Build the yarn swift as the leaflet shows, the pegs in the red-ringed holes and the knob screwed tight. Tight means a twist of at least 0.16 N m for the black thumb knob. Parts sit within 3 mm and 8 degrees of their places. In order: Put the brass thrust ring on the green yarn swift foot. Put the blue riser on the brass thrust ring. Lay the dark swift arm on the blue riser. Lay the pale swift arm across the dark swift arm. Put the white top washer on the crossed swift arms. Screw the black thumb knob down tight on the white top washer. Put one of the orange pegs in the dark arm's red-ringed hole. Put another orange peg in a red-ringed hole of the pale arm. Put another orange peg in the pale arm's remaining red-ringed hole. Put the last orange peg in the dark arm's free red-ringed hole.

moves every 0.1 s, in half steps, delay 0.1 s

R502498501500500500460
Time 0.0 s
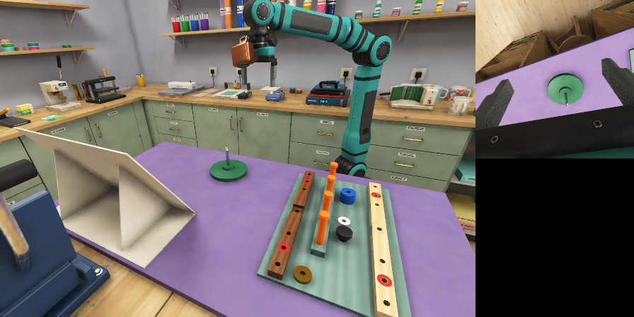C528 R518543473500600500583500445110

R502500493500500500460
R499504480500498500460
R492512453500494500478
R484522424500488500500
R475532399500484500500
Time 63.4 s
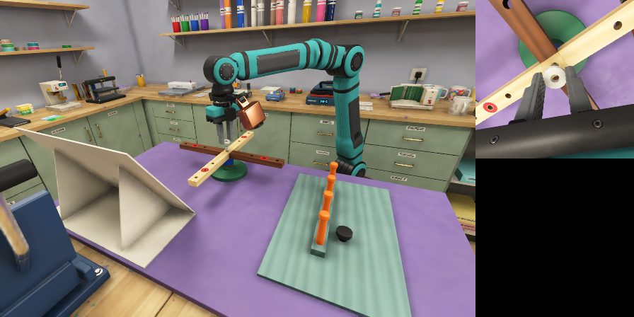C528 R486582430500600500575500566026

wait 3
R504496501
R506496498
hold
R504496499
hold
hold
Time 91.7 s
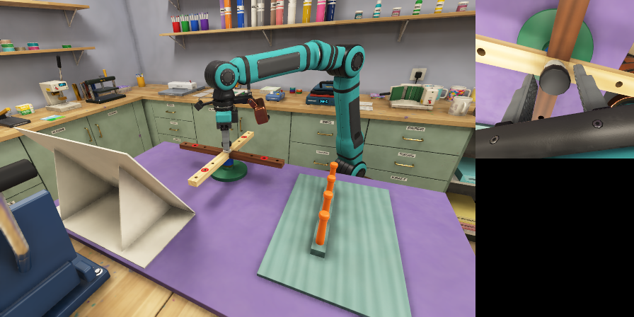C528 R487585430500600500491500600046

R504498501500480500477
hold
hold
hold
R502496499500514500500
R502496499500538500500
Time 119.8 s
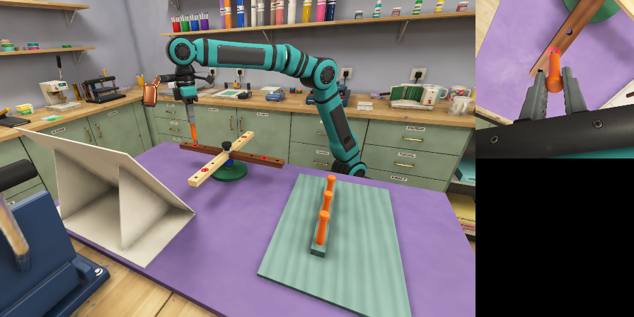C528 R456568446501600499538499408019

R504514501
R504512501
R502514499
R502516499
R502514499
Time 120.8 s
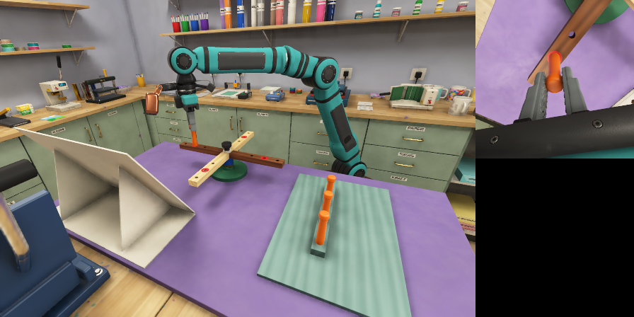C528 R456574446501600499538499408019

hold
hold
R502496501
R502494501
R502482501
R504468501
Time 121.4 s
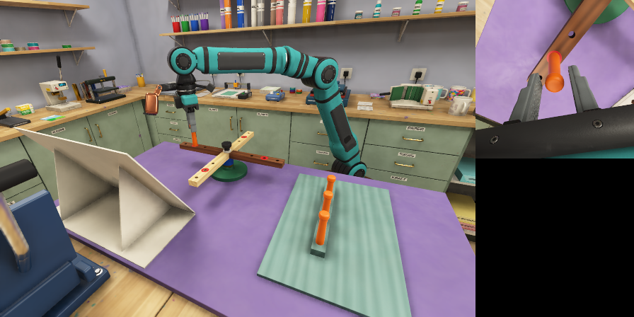C528 R455574446501600499538499408034

R508454498
R516446492
R539452475501496502500
R567464455501494502500
R593482436500492500500
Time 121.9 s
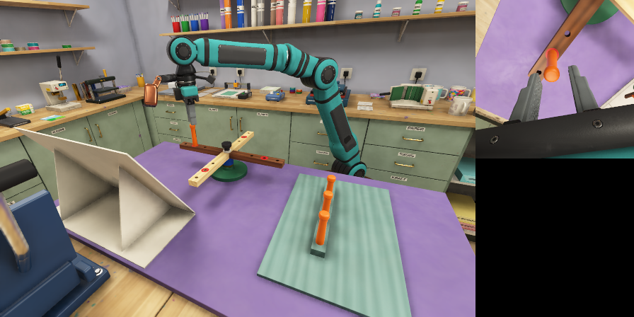C528 R457567444501600499539499408034

R609494426500492500504
R616502422500490500500
R618506421500488500500
R619508419500486500500
R617510419500486500500
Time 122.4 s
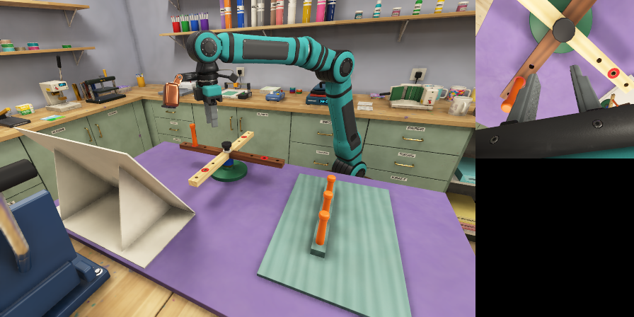C528 R478565429501600500545500411038

R617510419498486501500
R617510419498486501500
R617508419498484501500
R619510419500484500500
R619508419499484498500
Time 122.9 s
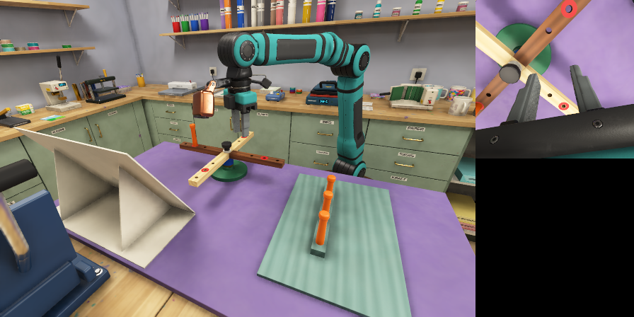C528 R502568412500600500554500416038

R617510419499486498500
R618508421498486499500
R617510419498486501500
R617510419498486501500
R617510419500486500500
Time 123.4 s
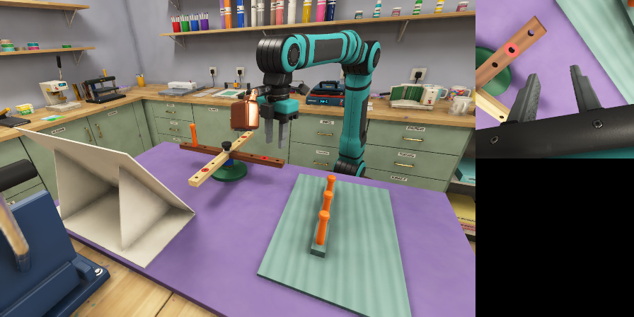C528 R527571395500600500563500422038

R617512419499488498500
R614514422499490498500
R603520429499492498500
R586524442500494500500
R558528462
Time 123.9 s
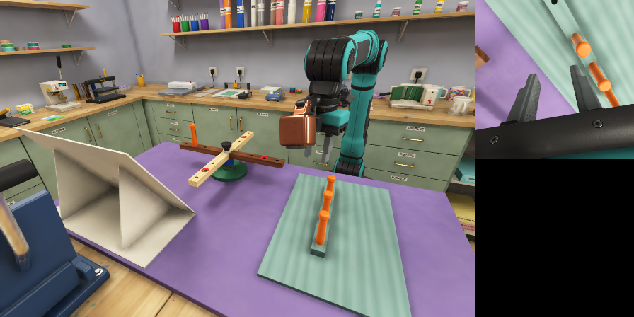C528 R550574378500600500570500428038

R530526480498498501500
R511518495
hold
hold
hold
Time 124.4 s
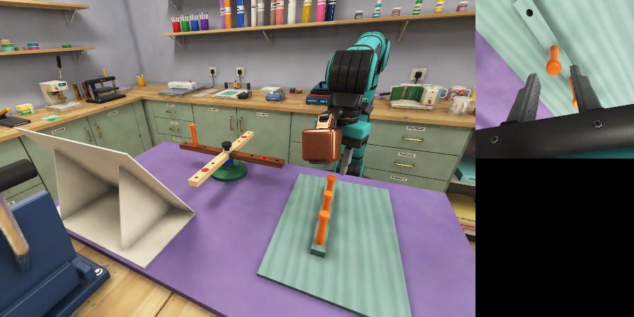C528 R558579373499600500571500429038

hold
hold
R499498502
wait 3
R501512502
R501526502
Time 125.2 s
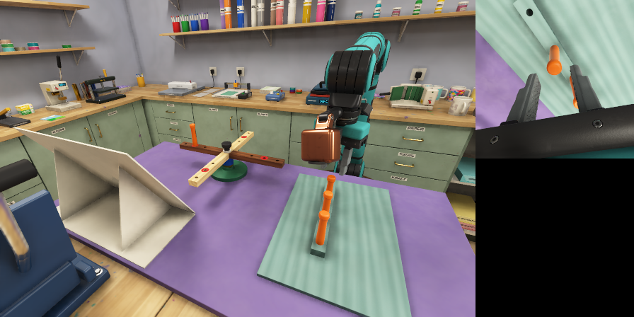C528 R557579373500600500571500429038

R501542502
R501546502
R501540502
R501530502
R501516502
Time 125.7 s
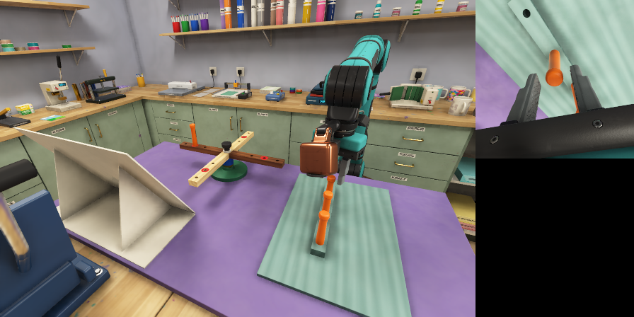C528 R557587373500600500571500429038

hold
hold
hold
R501498502500500500472
hold
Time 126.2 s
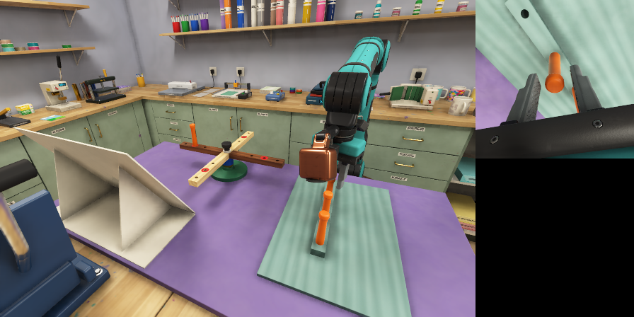C528 R557589373500600500571500429038

hold
hold
R501492502
R501482502
R501470502
R501456502
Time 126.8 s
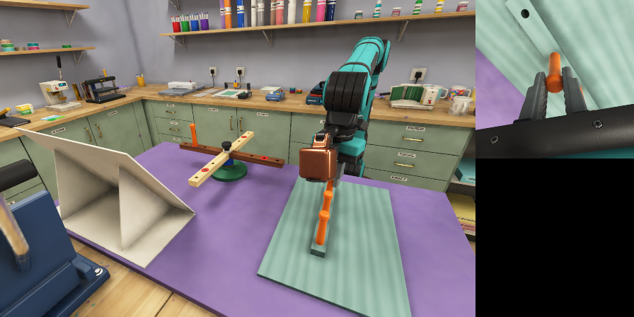C528 R557589373500600500571500429019

R501452502
R501452502
R502466501
R501480502
hold
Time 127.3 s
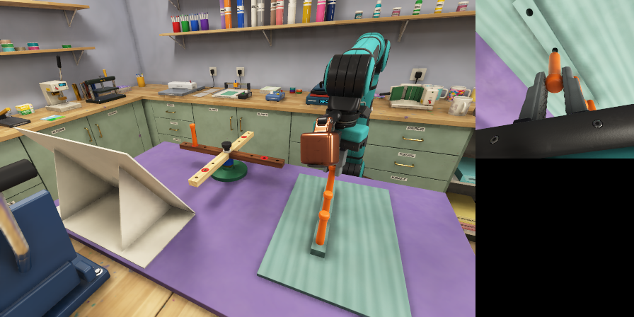C528 R557580373500600500571500429019

R501496502
hold
hold
R501484502
R498470507500502500500
R489446520500504500500
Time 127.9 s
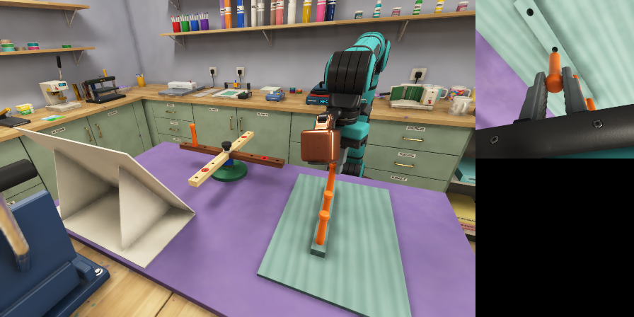C528 R557579373500600500571500429019

R477428539500506500500
R460428566500510500500
R447440590500512500500
R435460606500514500500
R431476615500516500500
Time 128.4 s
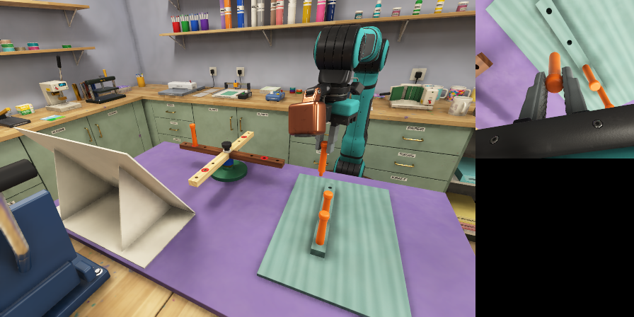C528 R552567382500600500567500426019

R429488616500516500500
R429492616501518502500
R429494616502518501500
R427496616502520501500
R428496618502520501500
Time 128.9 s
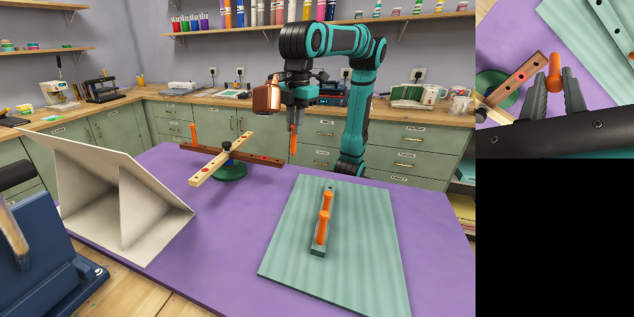C528 R537564406500600499557499418019

R428496618501520502500
R430494618501518502500
R429494616501518502500
R429494616502516501500
R429496616502516501500
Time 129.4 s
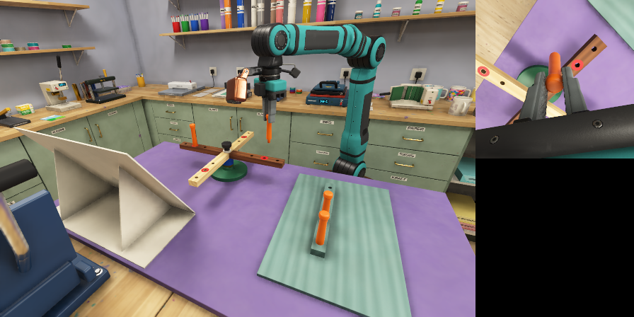C528 R522563430500600499545499411019

R429498616502514501500
R431500613501514502500
R438506601501512502500
R450512584
R469520554502504501500
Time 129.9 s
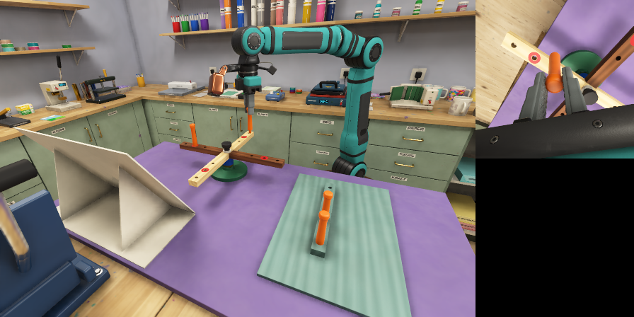C528 R507564454500600499535499406019

R485522529
R497516511
R501508504500500500500
R502500501
hold
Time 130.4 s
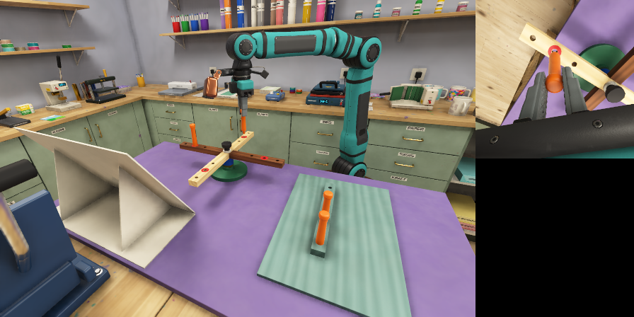C528 R502568461500600500534500406019

hold
hold
hold
R504496499
R506496498
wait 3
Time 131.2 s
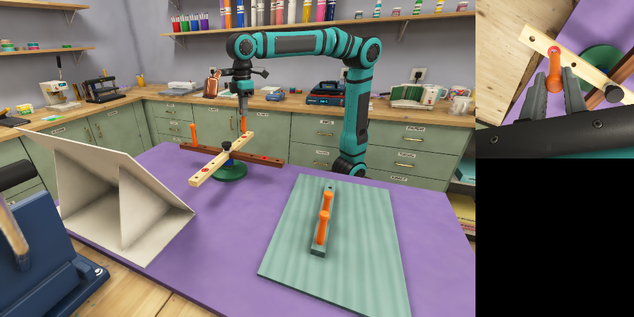C528 R503567461500600500534500406019

hold
R502504501
R501510502
R501514502
R501514502
R502512501
R502512501
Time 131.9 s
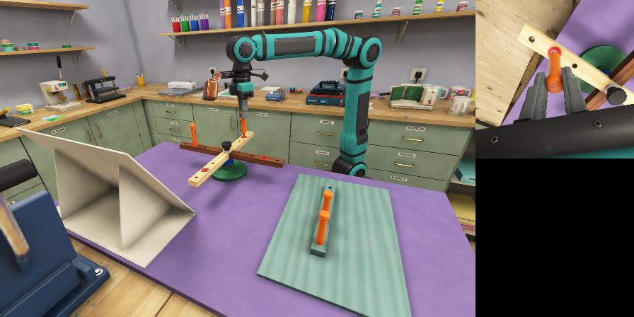C528 R502570461500600500534500406019

R502512499
R502512499
R502512499
R502512501
R504508501
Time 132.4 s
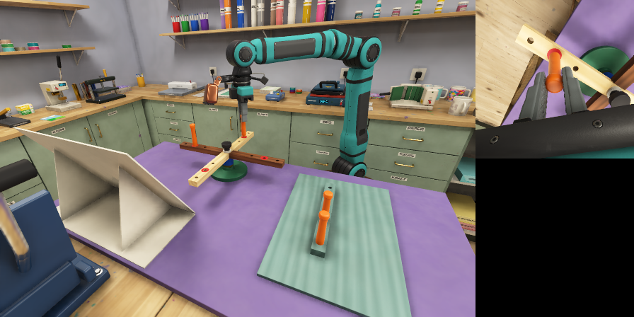C528 R502573461500600500534500406019

R504506501
hold
hold
hold
R502498501500500500515
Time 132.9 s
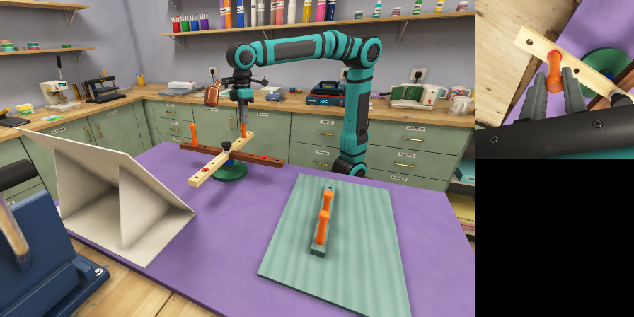C528 R502575461500600500534500406019

hold
hold
hold
R502494499
R502484499
R504468499
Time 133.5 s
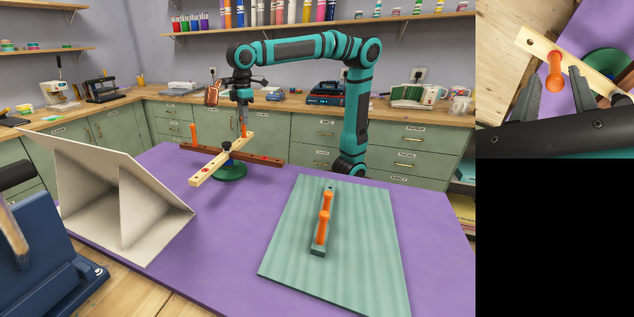C528 R502575461500600500534500406034

R505454497
R509444487
R520452459500498500500
R535466429500494500500
R550484398500492500500
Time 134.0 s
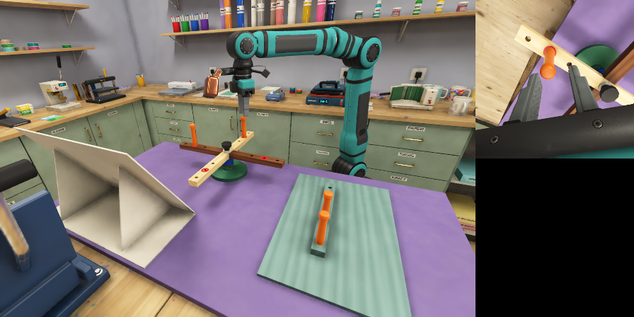C528 R504566458500600500534500406034

R558496381500490500504
R562504374500488500500
R561510372498486501500
R563512372498484501500
R563512370498484499500
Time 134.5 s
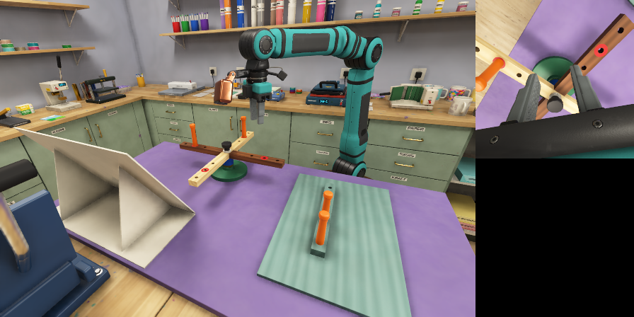C528 R515566433500600501542501409038

R563512370498484499500
R563512370498484499500
R561512370500484500500
R561512370500484500500
R561512370498484501500
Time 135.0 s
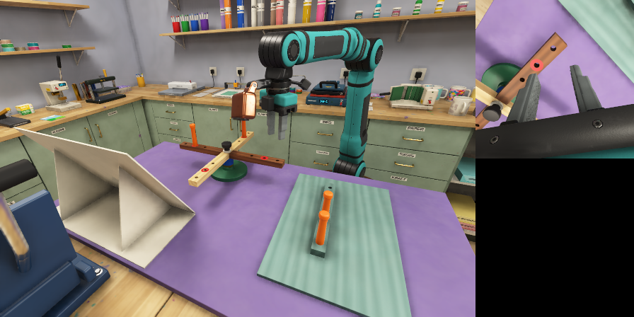C528 R527569405500600501552501415038

R561512370498484499500
R561510372498484499500
R561512370499484498500
R561514370498486501500
R560518373498488501500
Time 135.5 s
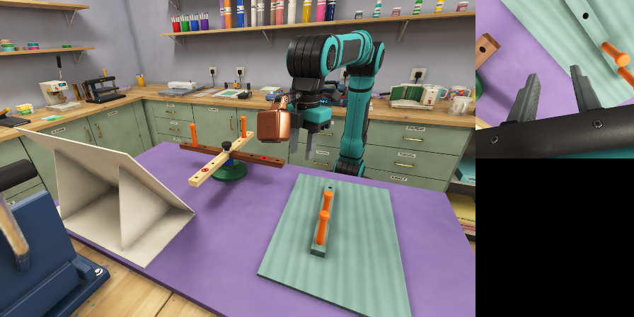C528 R540572378500600501562501422038

R555522386498490501500
R547526405
R531530438499496498500
R518526466
R506518490
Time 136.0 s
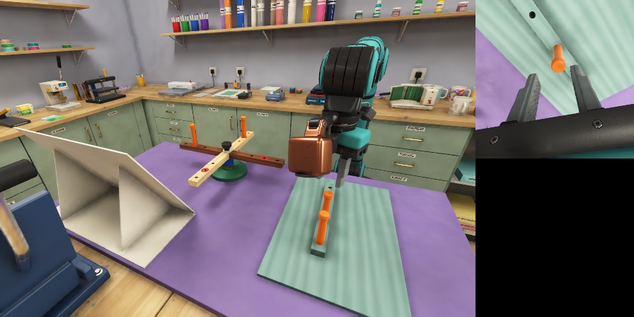C528 R550577357500600501567501425038

R502508499
hold
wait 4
R499498502
hold
hold
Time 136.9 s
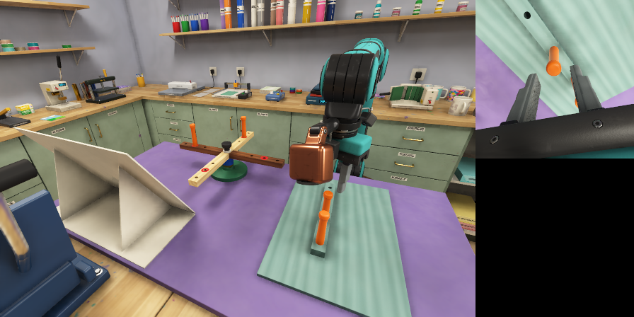C528 R550579356500600500567500425038

hold
hold
R501510504
R501524504
R499540502
R501546502
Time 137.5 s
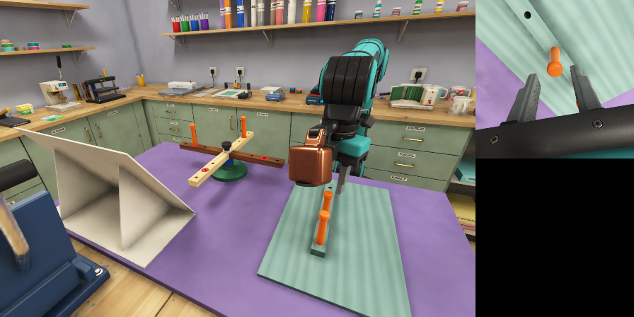C528 R550581356500600500567500425038

R501542502
R501530502
R501516502
hold
hold
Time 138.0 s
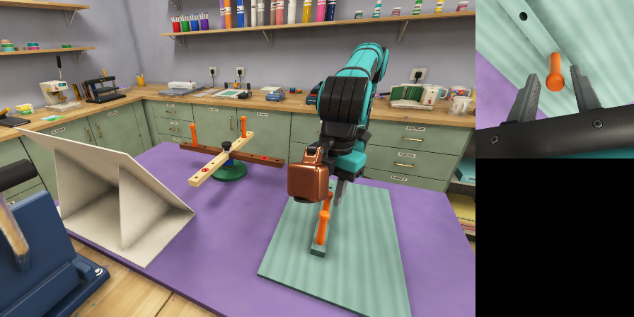C528 R549589356500600500567500425038

hold
R501496502500500500471
hold
hold
hold
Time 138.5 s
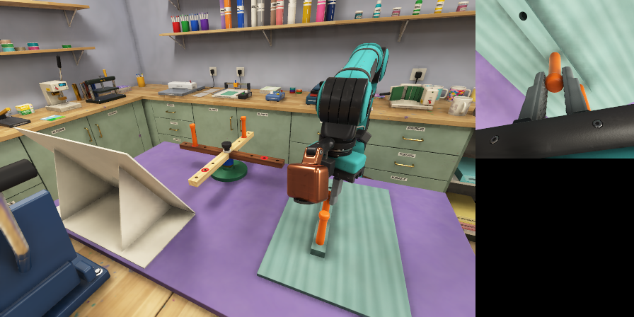C528 R549589356500600500567500425020

R502492501
R502484501
R501470502
R501458502
R501452502
R501454502
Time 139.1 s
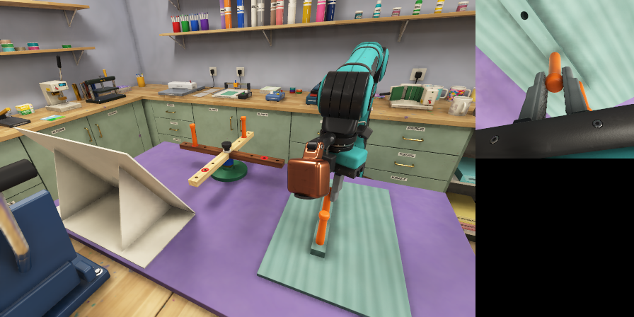C528 R549586356500600500567500425020

R501464502
R501478504
hold
hold
hold
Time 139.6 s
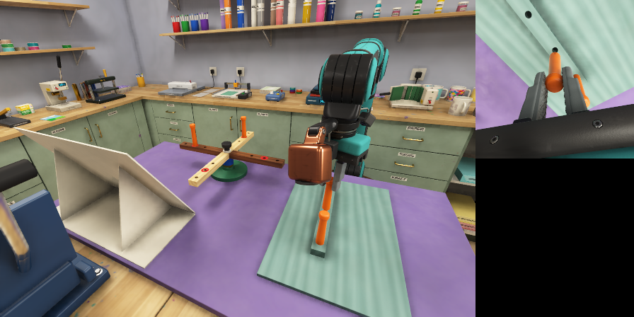C528 R549579356500600500567500425020

hold
R491490506
R478482512
R451474527498504501500
R424472543500506500500
R399472558500510500500
R386472563500512500500
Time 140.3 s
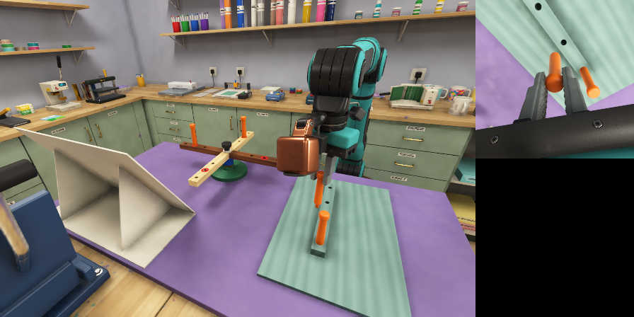C528 R543576360500600500565500424020

R381474567501514502500
R381474567501514502500
R381476567502514501500
R381476565502516501500
R381476567502516501500
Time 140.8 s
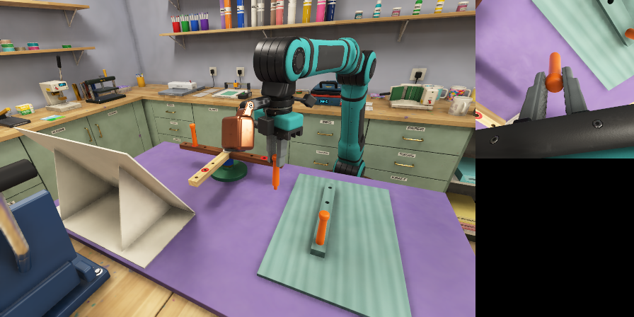C528 R518571373500600500558500419020

R381474567501516502500
R381474567500514500500
R381474567500514500500
R381480565502514499500
R382482564502512501500
